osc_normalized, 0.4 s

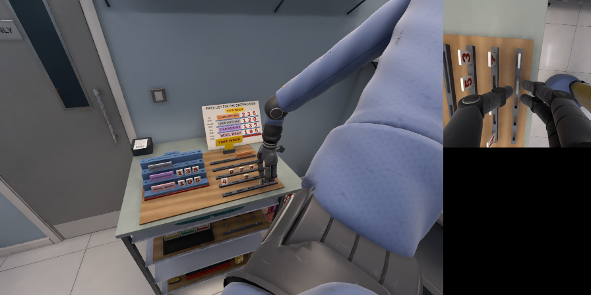R 331 -689 936, 1 -1 -100, -83 56 -1, 14, tips 0 -19 177, 15 18 178, -15 17 178. Base. Head -51 33. Camera 107 -79 1516, 52 -65 -55, -78 -62 0

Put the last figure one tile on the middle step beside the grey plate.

[0.002, 0.003, -0.098, 0.000, 0.000, 0.000, 0.81, 0.000, 0.000, 0.000, 0.000, 0.000, 0.000, 0.000, 0.000, 0.000, 0.000, 0.000, 0.000, 0.000, 0.000]
